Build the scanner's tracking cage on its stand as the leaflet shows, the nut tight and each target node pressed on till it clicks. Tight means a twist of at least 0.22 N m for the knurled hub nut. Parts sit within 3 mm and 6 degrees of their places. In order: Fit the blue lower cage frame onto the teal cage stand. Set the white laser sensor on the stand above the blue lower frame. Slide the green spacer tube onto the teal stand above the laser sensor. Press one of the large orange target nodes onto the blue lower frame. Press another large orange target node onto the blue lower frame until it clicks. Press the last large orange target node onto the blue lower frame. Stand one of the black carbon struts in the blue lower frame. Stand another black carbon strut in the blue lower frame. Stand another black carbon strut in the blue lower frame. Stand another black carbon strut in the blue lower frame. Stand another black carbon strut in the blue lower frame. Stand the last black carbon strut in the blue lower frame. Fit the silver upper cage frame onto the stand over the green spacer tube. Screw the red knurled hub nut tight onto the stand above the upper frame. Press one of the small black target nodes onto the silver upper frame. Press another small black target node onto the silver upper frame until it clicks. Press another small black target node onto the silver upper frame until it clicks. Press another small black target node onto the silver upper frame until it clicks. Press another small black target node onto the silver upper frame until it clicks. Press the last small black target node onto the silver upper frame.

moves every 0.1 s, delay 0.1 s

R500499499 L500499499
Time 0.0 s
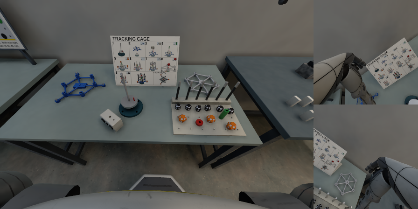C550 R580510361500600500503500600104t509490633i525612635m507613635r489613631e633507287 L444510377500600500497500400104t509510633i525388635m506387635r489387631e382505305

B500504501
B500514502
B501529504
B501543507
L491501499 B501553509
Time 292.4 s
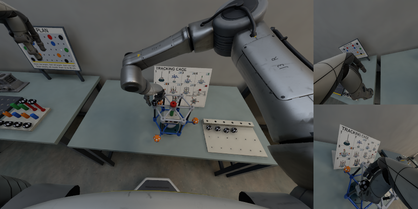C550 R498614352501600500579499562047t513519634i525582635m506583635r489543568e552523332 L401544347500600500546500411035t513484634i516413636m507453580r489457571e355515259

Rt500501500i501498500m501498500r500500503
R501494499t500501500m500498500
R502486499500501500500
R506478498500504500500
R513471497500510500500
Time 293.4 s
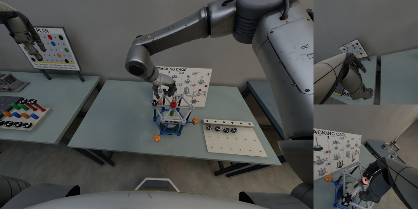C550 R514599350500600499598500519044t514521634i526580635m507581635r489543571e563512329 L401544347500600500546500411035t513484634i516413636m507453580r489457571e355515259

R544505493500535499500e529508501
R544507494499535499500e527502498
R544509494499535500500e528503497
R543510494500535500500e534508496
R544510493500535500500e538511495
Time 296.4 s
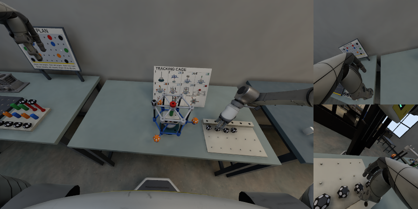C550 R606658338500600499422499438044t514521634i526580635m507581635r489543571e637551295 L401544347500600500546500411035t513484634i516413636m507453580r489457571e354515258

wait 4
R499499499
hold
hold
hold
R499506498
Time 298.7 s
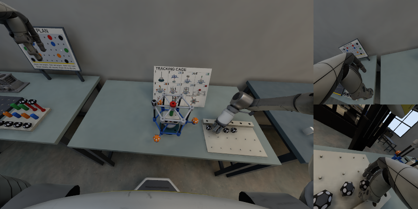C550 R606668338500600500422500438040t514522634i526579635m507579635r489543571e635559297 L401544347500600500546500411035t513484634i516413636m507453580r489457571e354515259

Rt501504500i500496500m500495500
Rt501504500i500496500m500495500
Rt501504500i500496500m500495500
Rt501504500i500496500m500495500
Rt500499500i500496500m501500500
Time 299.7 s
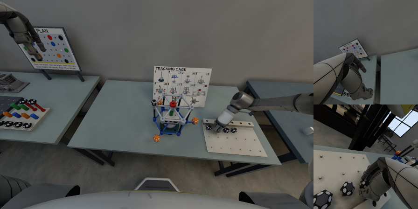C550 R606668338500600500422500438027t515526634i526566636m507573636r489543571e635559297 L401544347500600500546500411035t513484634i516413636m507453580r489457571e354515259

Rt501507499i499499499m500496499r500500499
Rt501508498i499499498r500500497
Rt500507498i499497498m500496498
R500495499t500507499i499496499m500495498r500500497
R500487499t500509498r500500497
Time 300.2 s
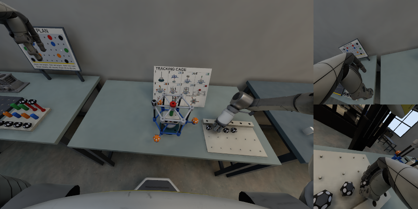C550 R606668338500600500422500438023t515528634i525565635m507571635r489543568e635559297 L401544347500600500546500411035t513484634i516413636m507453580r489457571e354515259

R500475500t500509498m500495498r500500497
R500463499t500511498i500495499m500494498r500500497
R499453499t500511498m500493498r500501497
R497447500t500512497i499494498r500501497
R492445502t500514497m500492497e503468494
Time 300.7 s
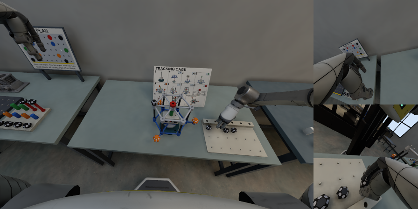C550 R605651338500600500422500438022t515529634i526564635m507571635r489544563e639546293 L401544347500600500546500411035t513484634i516413636m507453580r489457571e354515258

R487446504t500514496r500501498e500468496
R479449506t500514496
R472453509t500514496r500502499
R465459512t500514496
R459466514t500514496
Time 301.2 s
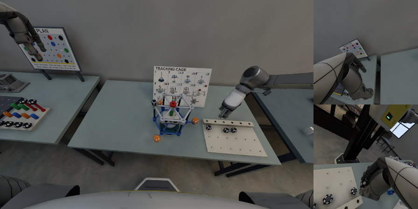C550 R596625342500600500422500438022t515529634i525564635m507571635r489546561e638532293 L401544347500600500546500411035t513484634i516413636m507453580r489457571e354515259

R455473515t500514497
R451479516t500514497m499492497
R450484517t500514497e475496528
R449487517t500514496e472496529
R449487517t500514496e471498528
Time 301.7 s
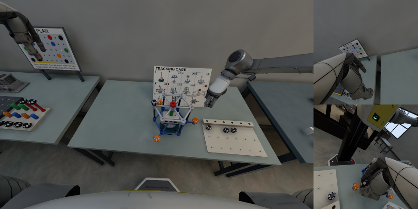C550 R571614350500600500422500438022t515529634i525564635m506571635r489547561e627528305 L401544347500600500546500411035t513484634i516413636m507453580r489457571e354515259

R449488516t499514496e469500528
R449488517t499514496e467499527
R449488517t499514496
R450488517t499514496
R451489516t499514496
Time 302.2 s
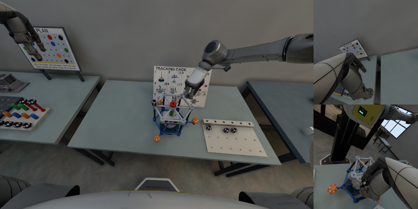C550 R545608360500600499422500438022t515529634i525564635m506571635r489547561e610528318 L401544347500600500546500411035t513484634i516413636m507453580r489457571e354515258

R453491516t499514496
R454493515t499514497
R458497514t499514497
R462501513501501501500t498514497
R471505510t498514496
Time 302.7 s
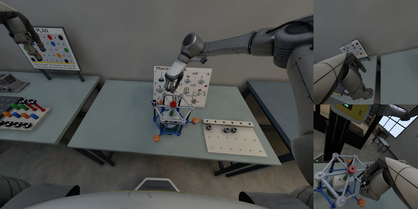C550 R521605368500600499422499438022t515529634i525564635m506571635r489547561e591530328 L401544347500600500546500411035t513484634i516413636m507453580r489457571e354515258

R483508505t498514496i500495498
R494508501t498514496
R500505499t498514496
R501502499t498514496i499496499
Rt498514496
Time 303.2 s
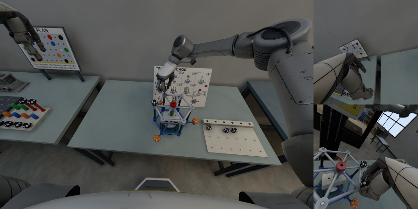C550 R514608371500600500421499438022t515529634i526563635m506571635r489547561e587533330 L401544347500600500546500411035t513484634i516413636m507453580r489457571e354515258

Rt498514496
R501499498t498513497m500491497
Rt497513497
R503501498501500500500t497513497
R504504497502499500500t497514496
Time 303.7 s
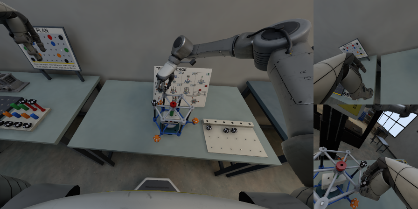C550 R514609371500600500421499438022t515529634i526563635m506571635r489547561e587533330 L401544347500600500546500411035t513484634i516413636m507453580r489457571e354515258

R504506496503499500500t497514496
R502508497t497514496
R501507498t497513497
R501505499t497513497
Rt497513497
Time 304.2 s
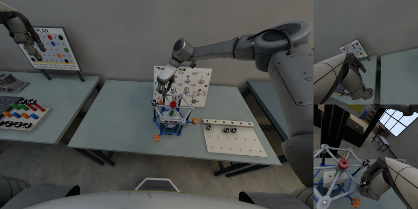C550 R515612370500600503422501438022t515529634i526563635m506571635r489547561e588535330 L401544347500600500546500411035t513484634i516413636m507453580r489457571e354515258

Rt497514496
Rt497514496
Rt497514496i499497499
Rt497514496
Rt497513496
Rt496513497i499496499
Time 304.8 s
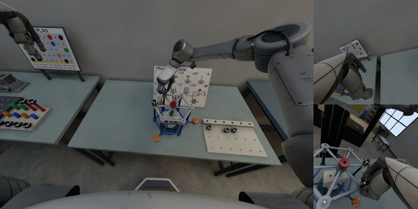C550 R515613370500600503422501438022t515530634i526564635m506571636r489547561e588535330 L401544347500600500546500411035t513484634i516413636m507453580r489457571e354515258

R502499498t496513497
Rt496513497
Rt496514496
Rt496514496
Rt496514496
R501500499t497518495i499494498m500489496
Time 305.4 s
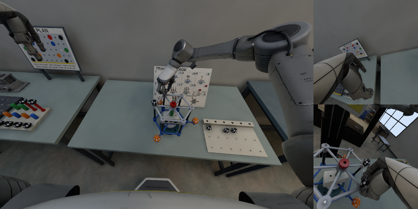C550 R515613370500600503422501438022t515530634i526564635m506571636r489547561e589535329 L401544347500600500546500411035t513484634i516413636m507453580r489457571e354515258

R501502499t499531488i498487495m500482492r500499501
R501504499t502542480i496481492m499477488r500500501
R501506498t501542480i496482492m499476488
R501506498t502543480i496481492m498475488r500501499
R501508498t501543480
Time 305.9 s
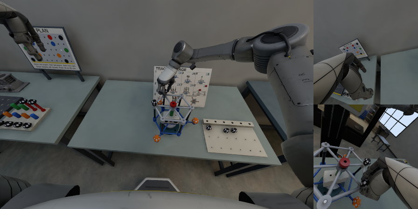C550 R515614370499600503422501438019t515531634i525563635m506571635r489547561e588536330 L401544347500600500546500411035t513484634i516413636m507453580r489457571e354515258

R502510499t501543479
R501510500t501542480m505476489
R501510501t505542480i497480491m507479491
R501510500t505542480
Rt505542480m500476490
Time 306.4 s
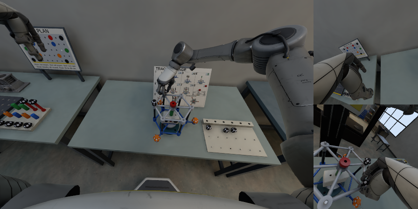C550 R515615371499600503421501439014t516534633i529556633m506573635r489547560e589537331 L401544347500600500546500411035t513484634i516413636m507453580r489457571e354515259

Rt505540480i493488494m499474489
Rt505540480i494491495
R499508498t503530487i496493496m501480492e494503502
R499505500t501510497i501497499m502493498e494502502
R499501500t500499500i502500500m501500501e494500502
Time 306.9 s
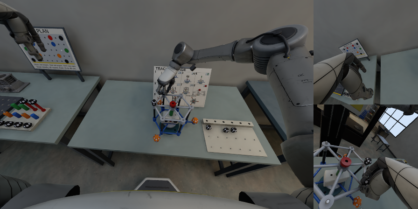C550 R515615371499600503422501438013t516535632i526554632m503574635r489547560e588536330 L401544347500600500546500411035t513484634i516413636m507453580r489457571e354515259

R499499499i502500500m501500501
R499497499t500499500i501501500m501500500
R499496499i501502500m501500500
Rt500498500i501504500m501502499
R499497498t499494500i501511501m501506499r500499503
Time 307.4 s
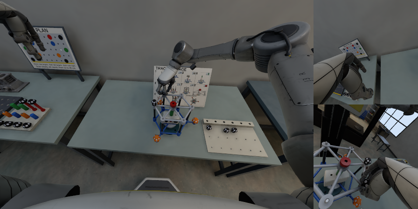C550 R515614370500600503422501438019t516531633i529556632m505577636r489547560e588535329 L401543347500600500546500411035t513484634i516413636m507453580r489457571e354515258

Rt498489501i499522502m502510499r500497506 L501499498
Rt498489501i496528502r500497507
Rt499495501i497518502m501503500r500498507
R502498499i498505501m500499500
R503490498i499497501m500497500r500500503
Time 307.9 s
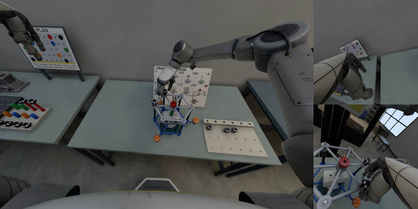C550 R515613370500600503422501438048t514521634i526584635m507585635r489543570e588534329 L401544347500600500546500411035t513484634i516413636m507453580r489457571e354515258

R504481497m500497500
R510472495500503500500m500497500
R519469491500505500500m500497500
R533476486499509501500
R545487482499512501500
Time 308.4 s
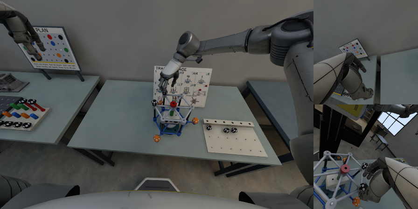C550 R523601367500600503418501443044t514521634i525581635m506581635r489544571e598526324 L401544347500600500546500411035t513484634i516413636m507453580r489457571e355515258

R553500479499514500500
R554507478499515500500
R554513478499515500500e544498468
R553516479499515500500
R552517479499515500500
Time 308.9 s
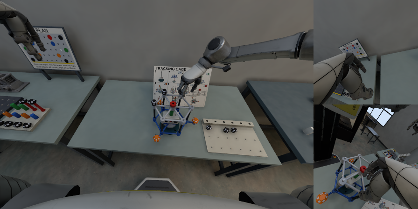C550 R549605357500600502406501467043t514521634i525581635m506580635r489544571e623523307 L401544347500600500546500411035t513484634i516413636m507453580r489457571e354515258

R552518478499514500500
R551519479499514500500
R548521480499513500500
R544525482499512500500
R540529483499511500500
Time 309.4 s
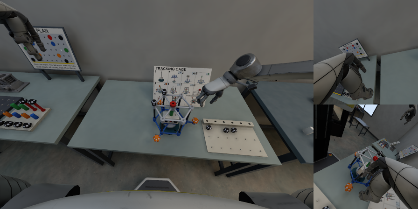C550 R574617347500600501400500491043t514521634i525581635m506580635r489544571e639527288 L401544347500600500546500411035t513484634i516413636m507453580r489457571e354515259

R534533485499510500500
R529536488500508500500
R523538491500506500500
R518539492500505500500
R512539494500504500500e500519505
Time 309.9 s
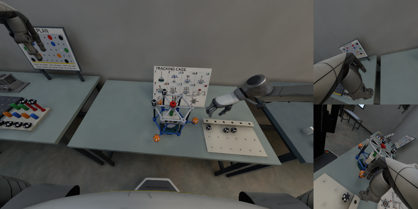C550 R588636341499600499400500505043t514521634i525581635m506580635r489544571e645536281 L401544347500600500546500411035t513484634i516413636m507453580r489457571e354515259

R508539495e498520508
R504538497501501499500e498523508
R502536498501501499500e498525507
R501527499e496520508
R501519499
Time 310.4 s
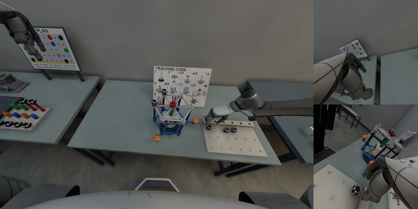C550 R591655340500600499400500508043t514521634i525581635m506580635r489544571e644547285 L401544347500600500546500411035t513484634i516413636m507453580r489457571e354515259

R500510499
R499505498
hold
hold
hold
